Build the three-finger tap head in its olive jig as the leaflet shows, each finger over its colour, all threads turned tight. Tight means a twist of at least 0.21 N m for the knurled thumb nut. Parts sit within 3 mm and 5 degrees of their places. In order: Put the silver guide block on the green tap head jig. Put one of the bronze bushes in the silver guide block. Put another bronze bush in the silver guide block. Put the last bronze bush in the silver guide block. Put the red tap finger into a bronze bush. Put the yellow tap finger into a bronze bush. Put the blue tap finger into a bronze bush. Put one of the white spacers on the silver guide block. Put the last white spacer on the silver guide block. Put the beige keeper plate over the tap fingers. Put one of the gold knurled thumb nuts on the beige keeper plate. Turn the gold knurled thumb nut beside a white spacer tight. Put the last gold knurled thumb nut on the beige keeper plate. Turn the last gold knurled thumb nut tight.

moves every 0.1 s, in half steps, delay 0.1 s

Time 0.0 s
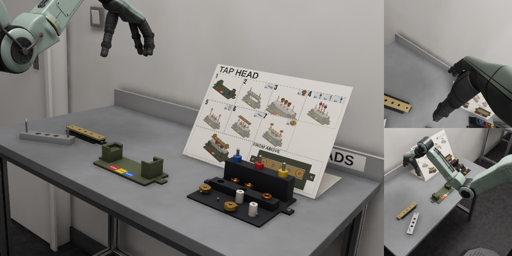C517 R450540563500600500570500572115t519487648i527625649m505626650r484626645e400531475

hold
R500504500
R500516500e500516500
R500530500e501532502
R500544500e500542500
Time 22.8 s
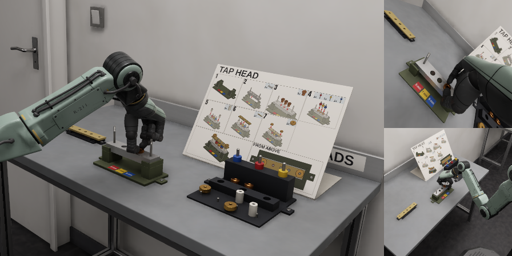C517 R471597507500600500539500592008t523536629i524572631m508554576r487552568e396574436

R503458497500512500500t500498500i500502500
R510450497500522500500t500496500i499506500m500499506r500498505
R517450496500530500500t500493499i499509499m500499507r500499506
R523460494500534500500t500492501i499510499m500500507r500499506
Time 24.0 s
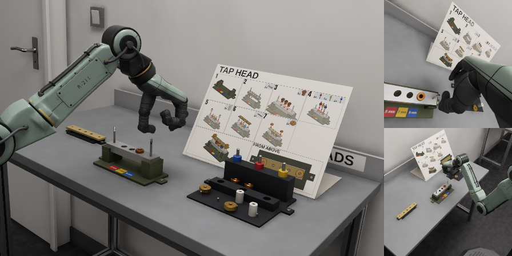C517 R486582502500600501586500550022t522527629i522585630m508553589r487548579e402572442

R540508485500534500500
R543508485499534498500
R544510484499536498500
R544514484499536498500
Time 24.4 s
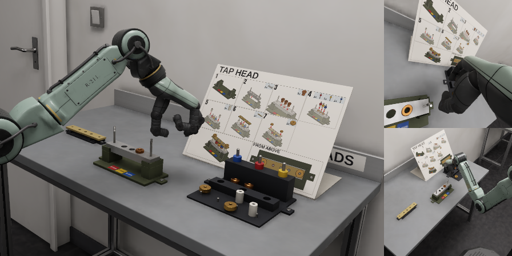C517 R495584498500600501596500526022t522527629i522585630m508552590r487548579e406570444

R544514484499534498500
R546514483500534500500
R548514483500536500500
R550516482499536498500
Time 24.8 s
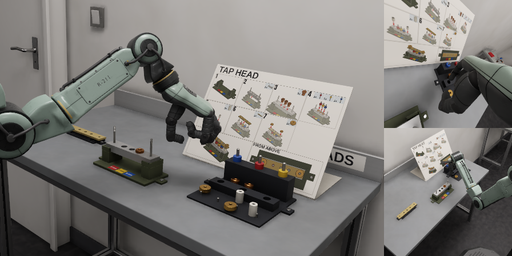C517 R505587495500600501600500499022t522527629i522585630m508552590r487548579e411567447

R550518482499534498500
R550518482499534498500
R551516481499536498500
R554516481500536500500
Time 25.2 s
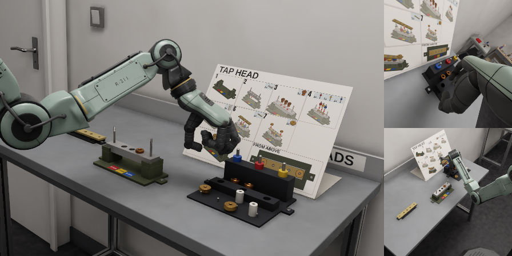C517 R517591490500600500596500472022t522528629i522585630m508552590r487548579e418563451

R556516480500534500500
R557514478499532498500
R557512481499532498500
R550510482499528498500
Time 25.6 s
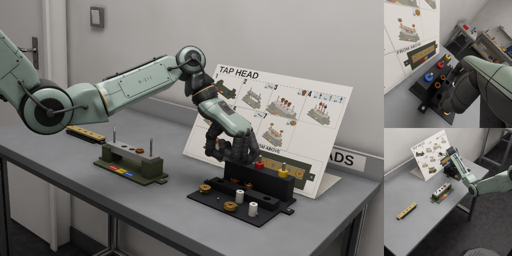C517 R529595486499600500585501448022t522528629i522585630m508552590r487548579e429555455

R541506484500522500500
R532504489502514499500
R522500492500510497500
R509500495
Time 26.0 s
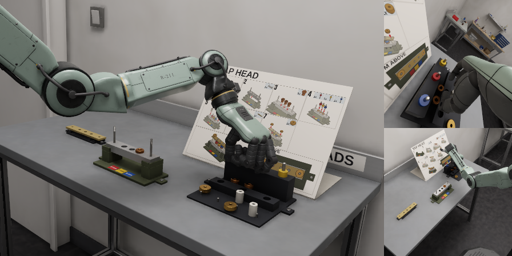C517 R539596482499600501575501434022t522528629i522585630m508552590r487548579e438547458

hold
R500500500
hold
R500502500t500502500i500498500
R500516500t500503500
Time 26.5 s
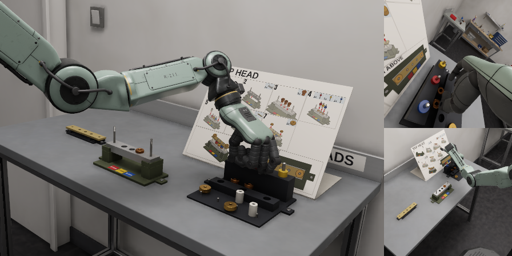C517 R540596482500600500573500432022t522527629i522585630m508552590r487548579e439546458

R500530500t500503499i500497499m500500499
R500540500t499500500i500499500m500501500
R502542499t500501500m500500501
R502532499t500502499i500496499m500500499r500500499
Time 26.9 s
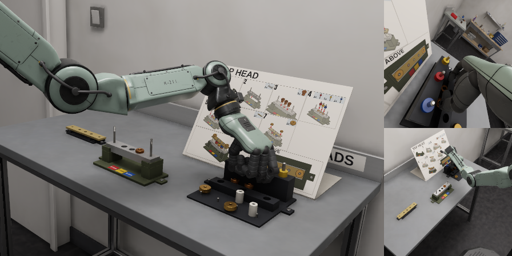C517 R540602482500600500573500432018t522530628i523582630m508553589r487548579e439546458

R500518500500500500500t500500501i500499500m500499500r500500501
Rt500501500i500499500r500500501
Rt500504499i500496499m500500498r500500498
Rt500508498i501492498m500500496r500500496
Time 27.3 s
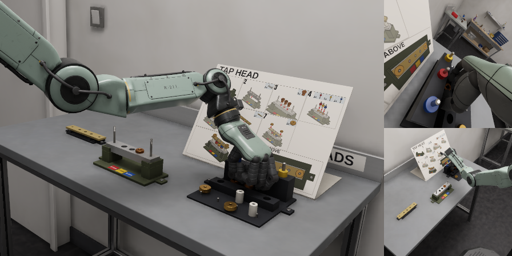C517 R540607482500600500573500432016t522532628i523581630m508552589r487548580e439545458

Rt500499501i500501501m500500501r500500501
Rm500500503
R500500500
hold
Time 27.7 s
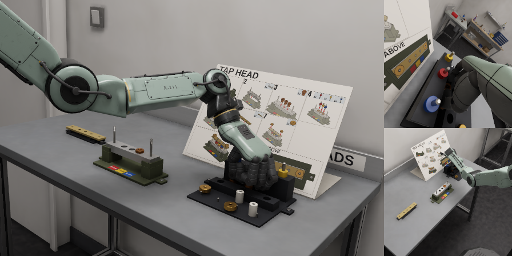C517 R540607482500600500573500432014t522533629i523580631m508552589r487548580e439546458

hold
hold
hold
hold
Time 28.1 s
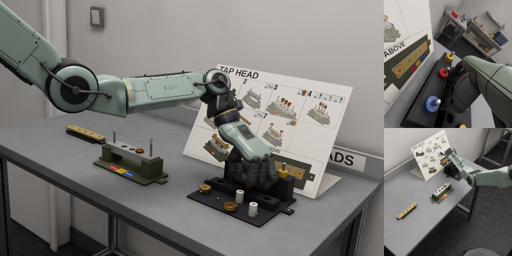C517 R540607482500600500573500432016t522532629i523581631m508552590r487548580e439545458

hold
Rt500501500i500499500
Rt500504500i500496500
Rt500505500i500495500
Ri501495500
Ri501495500
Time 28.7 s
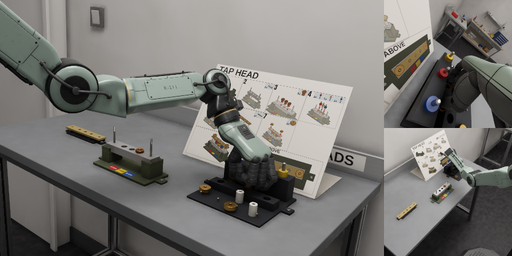C517 R540607482500600500573500432011t522535629i523577631m508552590r487548580e439546458

Rt500501500i501495500
Rt500502500i500495500
Rt500500499i500498499
Rt500502498i500497498m500500498r500500498
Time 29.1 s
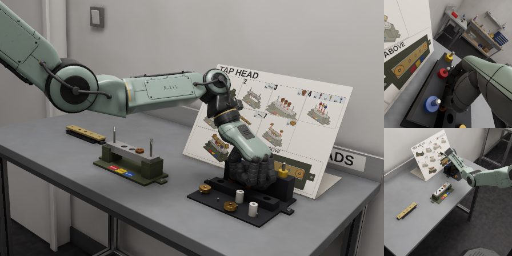C517 R540607482500600500573500432007t522537629i524572631m508552590r487548580e439545458

Rm500500497r500500497
Rt501505498i501495498m500500496r500500496
Rt501506498m500500496r500500496
Ri501494498m500500496r500500497
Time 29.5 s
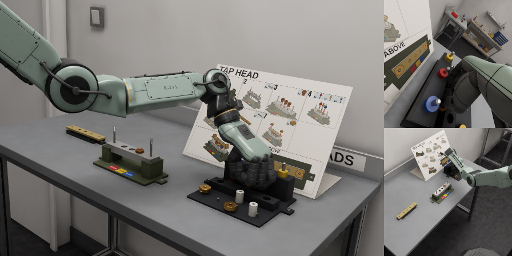C517 R540607482500600500573500432007t522536629i524572631m508552587r487548577e439546458

Rt500507497m500500496r500501497
Rt500508497i501493497m500500497r500501497
R500496500t501509496i502492496m500501497
R500492500i502491496r500501498
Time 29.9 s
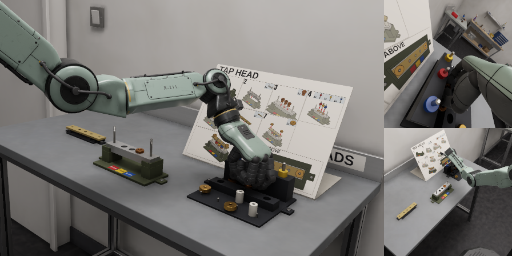C517 R540607482500600500573500432007t522537629i524572631m508552582r487549573e439546458

R500488500
R500486500t501511495i501490495m500500498r500501498
R500482500
R500478500t501512495i502489495m500500497r500501498
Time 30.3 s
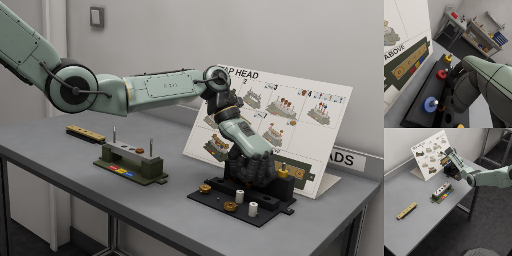C517 R540605482500600500573500432007t522537629i524572631m508553579r487550571e439546458

R498476501
R494472502500498500500
R482462507500488500500
R466454513501476502500i501489494m500501499r500500499
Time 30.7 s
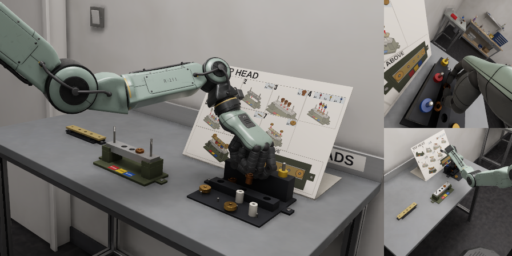C517 R540600482500600500574500432007t522537629i525572632m508553577r487551569e439546458

R449452519501470502500
R440452524500466500500
R434458527500464500500
R434464527498466501500
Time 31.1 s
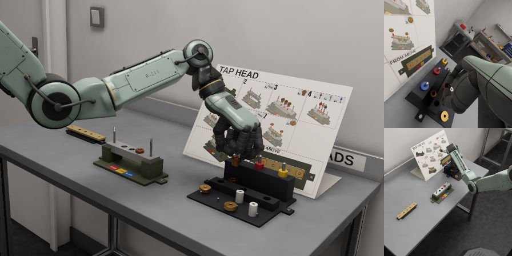C517 R530589486500600501587500450007t522537629i524572632m508554576r487551568e429555455

R432468528498466501500
R429470528500464503500
R428474529500464503500
R426478530501466502500
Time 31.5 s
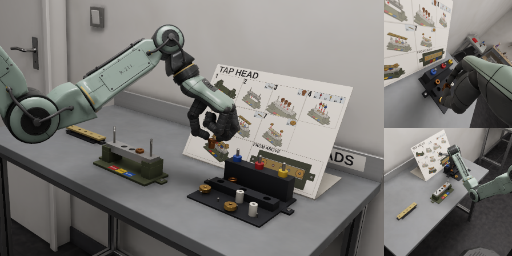C517 R515581492500600500597500475007t522537629i524572632m508554576r487551568e419562453

R428482529501466502500
R428486529500464503500
R428490529500464503500
R428494529501466502500
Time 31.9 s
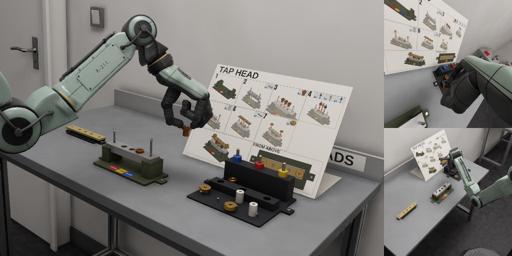C517 R499577498500600500600500501007t522537629i524572632m508554576r487551568e411567450

R428498529501466502500
R429502530500464503500
R432512528500464503500
R434520527501466502500
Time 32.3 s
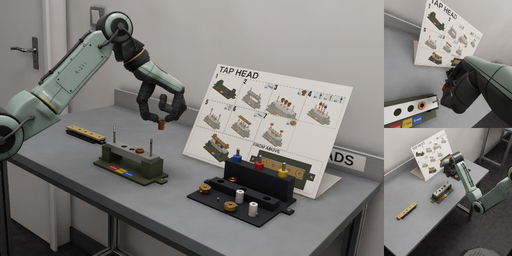C517 R483576504500600500596500527007t522537629i524572632m508554576r487551568e403570447

R438530526501466502500
R444540523501468502500
R457548517501474502500
R472548510500480500500
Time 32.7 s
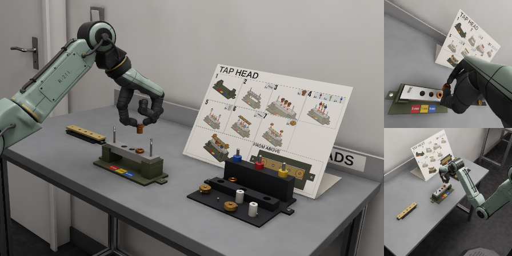C517 R469582510500600500586500551007t522537629i524572632m508554576r487551568e394574442

R484538506500488500500
R493526504501494502500
R497514500
R500504500
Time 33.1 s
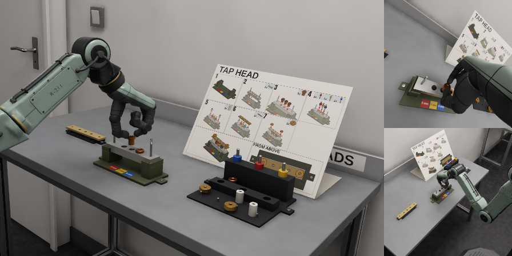C517 R465591512500600500580500560007t522537629i524572632m508554576r487551568e389575438

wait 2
R500500500
R502504499
R503508500
R503510500
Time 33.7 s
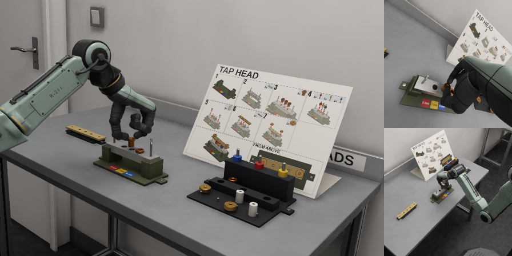C517 R465592511499600500580500560007t522537629i524572632m508554576r487551568e389575437

R500510500499498498500
R500510500
R500510500
R500512497
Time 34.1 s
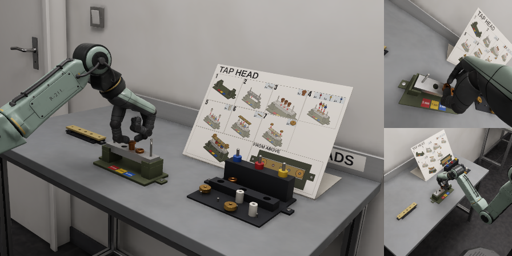C517 R465594512500600500580500561007t522537629i524572632m508554576r487551568e389575437

R500510497
R500510500
R500510500
hold
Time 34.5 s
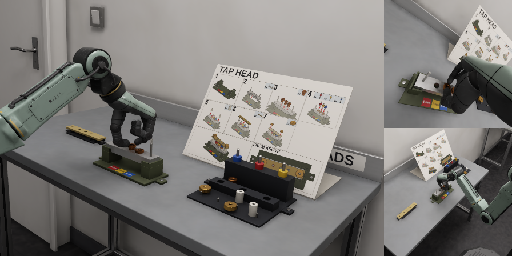C517 R465596511500600500580500561007t523537629i524572632m508554576r487551568e388576436

hold
R500500500
hold
Rt500509496i502491495
Rt500503499i501497499
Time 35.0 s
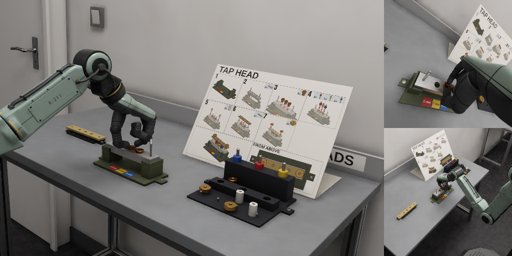C517 R465597511500600500580500561007t523537629i524572632m508554576r487551568e387576436

R500502500t500499500i500501500
hold
R500498500500502500500t500499500i499502500
R506478498500506500500t500498500
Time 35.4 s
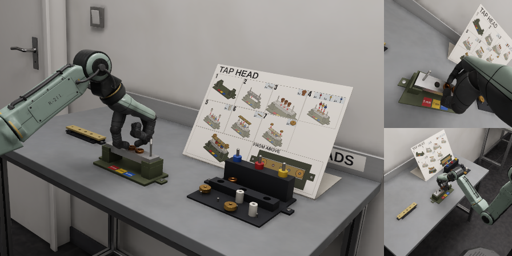C517 R465597511500600500580500560008t522536629i524572632m508554576r487551568e387576436

R515456496500512500500t500497500i499505500m500499504r500499503
R534448487500522500500t500494499i499507499m500498508r500499506
R553450482500532500500t500492500i499509499m500498509r500499506
R563462479500536500500t500493501i499508499m500500507r500499507
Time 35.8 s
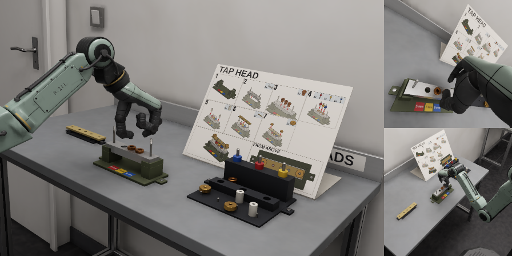C517 R469590510500600500585500552014t522533629i523577631m508553580r487550571e391575439

R566474476500538500500t500497500m500500506r500499506
R569484476500538500500t500500499r500499504
R570490475499538498500t500501499r500499502
R572496474499538498500
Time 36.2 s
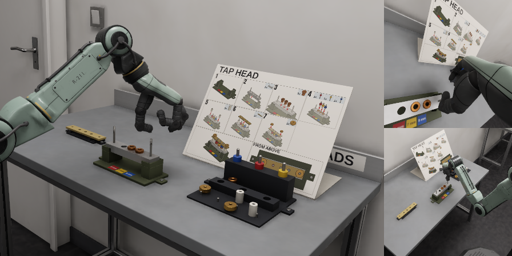C517 R486583504500600501597500523023t522527629i522585630m508552589r487549579e400571445

R573502475499538498500
R573506475499536498500
R573508475499536498500
R572512474499538498500
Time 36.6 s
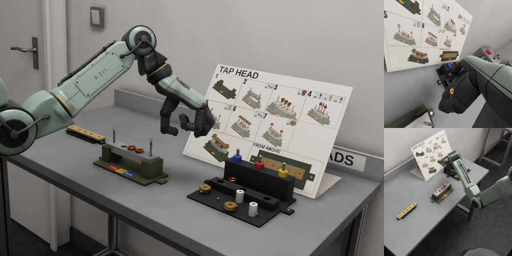C517 R502584499500600500600500494022t522527628i522585630m508552589r487548579e409567450

R572516474500538497500
R570520475500536497500
R570524475499536498500
R567528478499536498500
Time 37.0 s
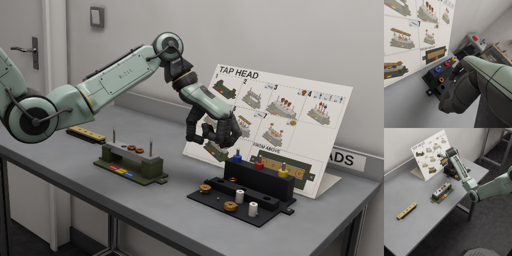C517 R518587493500600500594500466022t522527628i522585630m508552589r487548579e419561454

R560530481500534497500
R547528484502530499500
R534526487500524500500
R522522492499516498500
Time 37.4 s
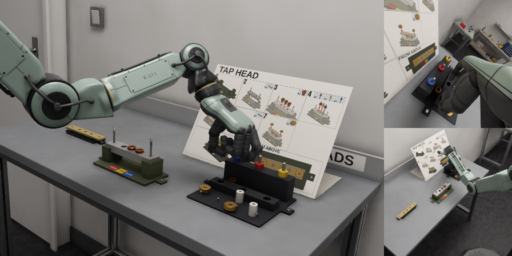C517 R530594489500600500583500444022t522527628i522585630m508552589r487548579e430554457

R513516497500510497500
hold
hold
hold
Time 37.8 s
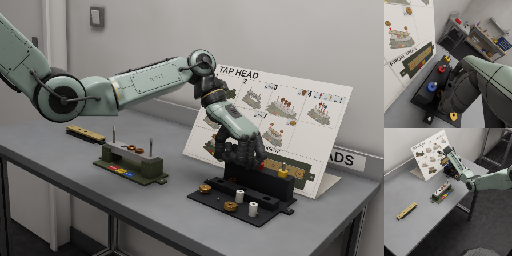C517 R533596488501600500579500438022t522527628i522585630m508552589r487548579e433551459

hold
R500484500
R500466500
R500446500
R500438500
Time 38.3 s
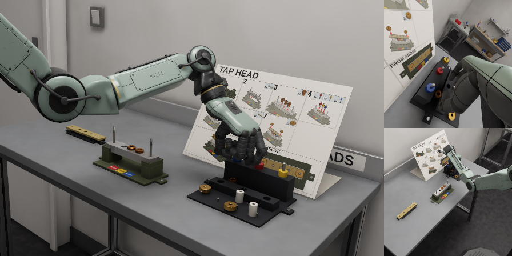C517 R532594488501600500579500438022t522527628i522585630m508552589r487548579e433551459

R500442500
R500454500
R500466500
R500476500
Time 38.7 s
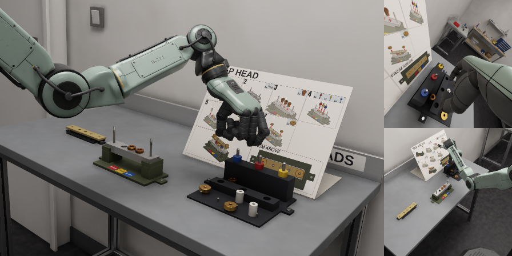C517 R532581488501600501579499439022t522527628i522585630m508552589r487548579e435549460

hold
hold
R500500500
hold
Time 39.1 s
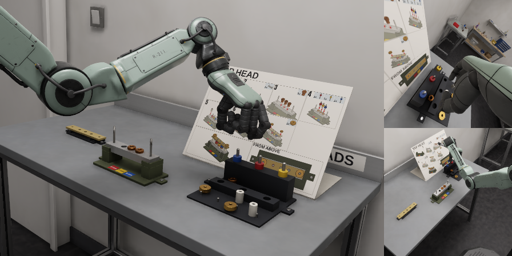C517 R532578488501600500579500439022t522527628i522585630m508552589r487548579e436548460

hold
Rt500498505i499504507
Rt500487515i497516516
Rt500473519i498530517
Rt498469514i499532509
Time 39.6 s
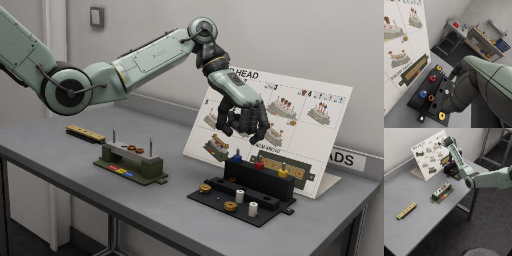C517 R532578488501600500579500439037t522519640i520598644m508552589r487548579e436548461

Rt499475504
Rt498488499i500507499
Rt498494498
Rt499497499i500501500
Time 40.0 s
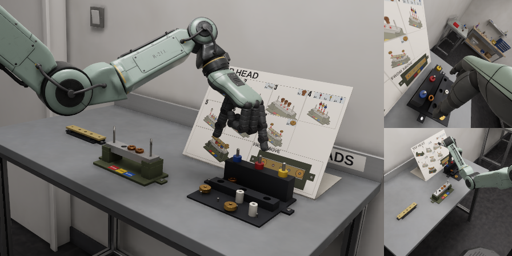C517 R532578488501600500579500439079t521490648i520624649m508552589r487548579e436548461

R498502501498500501500t500504501i500498501
R498514507493498501500t500508501i500495501
R499526511487498500500t500511501i500492501
R497530513483496501500t500511500i500491501
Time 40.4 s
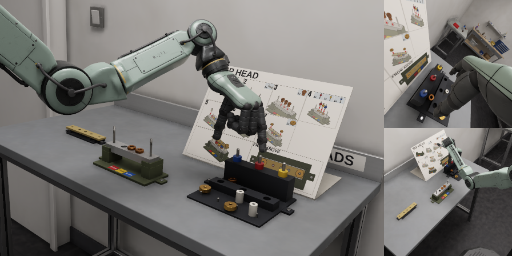C517 R532580488500600497579498439073t520494649i520620650m508552589r487548579e435547461

R497528513482494500500t500510500i500490500
R497524513482496500500t500510500i500490500
R499522511483496498500t500510500i500490500
R497522513484494500500t500511500i500490500
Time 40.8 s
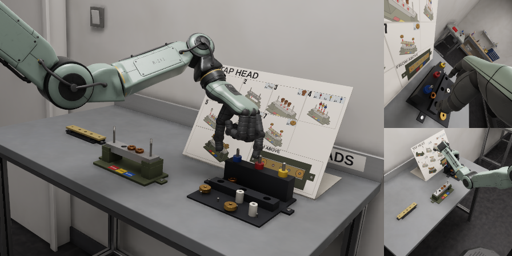C517 R532585490500599484581491442055t520506649i520608650m508552589r487548579e435546465

R496526511483496501500t500510500i500490500
R498526510482496500500t500509500i500489500
R497528513484496500500t500509500i500489500
R498524510487496500500t500509500i500494500
